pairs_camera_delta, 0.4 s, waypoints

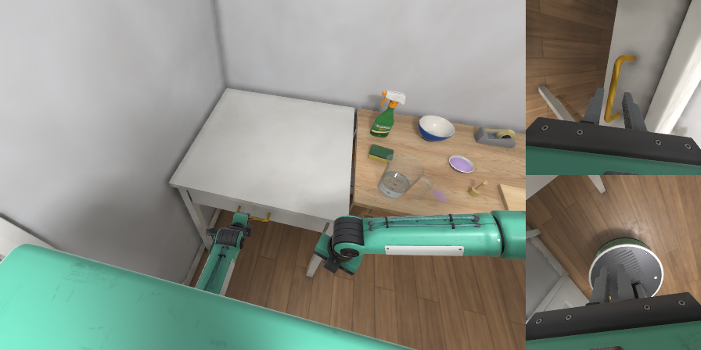R 195 266 723, 0 62 79, 84 43 -33, 12. L -64 177 967, 19 -13 97, 17 -97 -16, 29. Base. Head 14 52. Camera 1575, 0 -61 -79

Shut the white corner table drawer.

R: position x=+0 y=+0 z=+0 rotation rx=+0.0 ry=+0.1 rz=+0.0 | L: position x=-3 y=+1 z=-10 rotation rx=+0.0 ry=-0.1 rz=+0.0 | base forward=+0 left=+0 turn_left=+0.0
